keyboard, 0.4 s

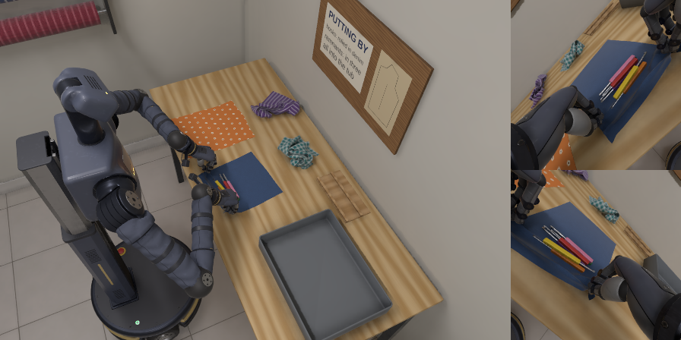R -101 1374 870, -2 100 -1, 82 2 58, 0, tips 17 42 126, 22 52 126, 7 49 126, -12 47 122, -28 49 110. L -188 1374 1057, -2 100 0, -98 -2 -21, 0, tips 13 -42 123, 22 -50 125, 4 -50 125, -13 -51 121, -28 -53 109. Base. Camera 1414, 1 79 61, 100 -1 0

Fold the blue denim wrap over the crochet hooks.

L> a1 f1 z3 thumb -2 10 1 index 2 -10 2 middle 0 -9 1 ring 0 -6 1 little -2 -7 1
